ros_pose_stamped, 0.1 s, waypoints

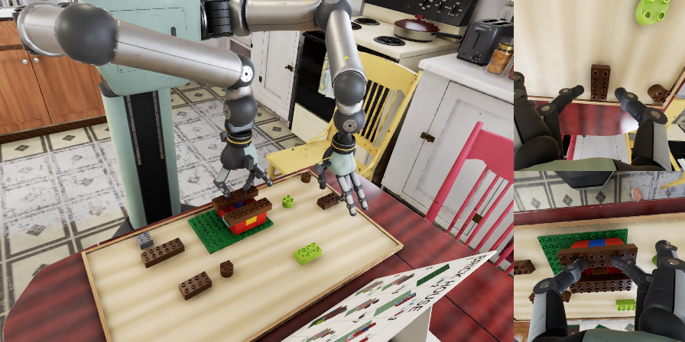R 480 75 850, 0 -1 -100, 0 100 -1, 37, tips 0 -29 144, 23 86 142, 0 25 146, -23 90 139. L 584 328 817, 0 2 -100, -100 -2 0, 47, tips 0 33 145, 23 -102 129, 0 -31 147, -23 -103 129. Base. Camera 1050 -279 1411, -65 47 -60, 55 83 7
right_pose: {position: {x: 0.4804, y: 0.0748, z: 0.8495}, orientation: {x: -0.002, y: 1.000, z: -0.003, w: 0.001}}
right_gripper: {position: 0.0367}
right_thumb: {thumb_x: 0.0000, thumb_y: -0.0292, thumb_z: 0.1443}
right_index: {index_x: 0.0230, index_y: 0.0857, index_z: 0.1415}
right_middle: {middle_x: 0.0000, middle_y: 0.0253, middle_z: 0.1460}
right_ring: {ring_x: -0.0230, ring_y: 0.0900, ring_z: 0.1389}
left_pose: {position: {x: 0.5841, y: 0.3277, z: 0.8169}, orientation: {x: -0.713, y: 0.702, z: 0.006, w: 0.005}}
left_gripper: {position: 0.0467}
left_thumb: {thumb_x: 0.0000, thumb_y: 0.0331, thumb_z: 0.1448}
left_index: {index_x: 0.0230, index_y: -0.1021, index_z: 0.1290}
left_middle: {middle_x: 0.0000, middle_y: -0.0312, middle_z: 0.1465}
left_ring: {ring_x: -0.0230, ring_y: -0.1025, ring_z: 0.1292}
base: {forward: 0.0000, left: 0.0000, turn_left: 0.000}

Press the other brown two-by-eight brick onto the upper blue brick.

right_pose: {position: {x: 0.4800, y: 0.0747, z: 0.8481}, orientation: {x: -0.001, y: 1.000, z: -0.002, w: 0.000}}
right_gripper: {position: 0.0389}
right_thumb: {thumb_x: 0.0000, thumb_y: -0.0301, thumb_z: 0.1448}
right_index: {index_x: 0.0230, index_y: 0.0907, index_z: 0.1387}
right_middle: {middle_x: 0.0000, middle_y: 0.0256, middle_z: 0.1465}
right_ring: {ring_x: -0.0230, ring_y: 0.0906, ring_z: 0.1385}
left_pose: {position: {x: 0.5839, y: 0.3275, z: 0.8138}, orientation: {x: -0.710, y: 0.704, z: 0.007, w: 0.003}}
left_gripper: {position: 0.0431}
left_thumb: {thumb_x: 0.0000, thumb_y: 0.0311, thumb_z: 0.1448}
left_index: {index_x: 0.0230, index_y: -0.1022, index_z: 0.1289}
left_middle: {middle_x: 0.0000, middle_y: -0.0283, middle_z: 0.1465}
left_ring: {ring_x: -0.0230, ring_y: -0.1027, ring_z: 0.1296}
base: {forward: 0.0006, left: 0.0002, turn_left: 0.001}
